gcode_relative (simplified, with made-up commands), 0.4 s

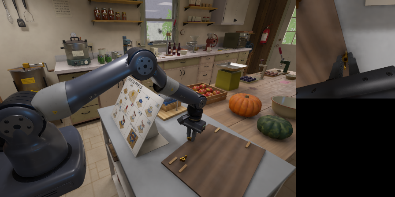R 680 -57 23, 0 0 -100, -26 97 0, 15. Base. Camera 204 -461 541, 43 79 -43, 87 -48 -1

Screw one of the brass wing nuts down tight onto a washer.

G91 G1 X2.4 Y4.0 Z50.9 A0.0 B0.1 C16.3 S10.7
